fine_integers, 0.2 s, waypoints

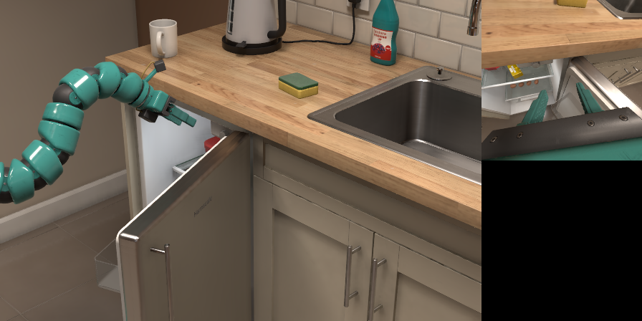R 689 238 884, 71 32 -63, 59 -76 28, 55. Camera 891 -1580 1691, -3 89 -45, 100 3 -1
68912,23755,88360,-26003,-10873,-13380,5542

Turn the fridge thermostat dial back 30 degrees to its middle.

68319,26220,86522,-24518,-9846,-13435,5542
